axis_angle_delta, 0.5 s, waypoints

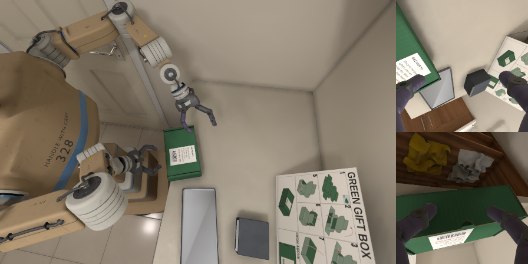R 336 -36 907, 53 33 -78, -21 94 26, 63, tips 0 -40 146, 0 40 146. L 543 42 1034, 41 -50 -76, 88 0 47, 93, tips 0 55 146, 0 -55 146. Base. Camera 538 -268 1670, -1 41 -91, 100 -6 -4

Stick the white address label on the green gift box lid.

right position: 3.7 1.1 -2.6; rotation: 0.30 0.38 -0.88 9.4; gripper: 6.3; thumb: 0.0 0.0 0.0; index: 0.0 0.0 0.0
left position: 0.1 -0.2 -0.1; rotation: 0.78 -0.62 0.00 0.1; gripper: 9.2; thumb: 0.0 0.0 0.0; index: 0.0 0.0 0.0
base: 0.0 0.0 0.0
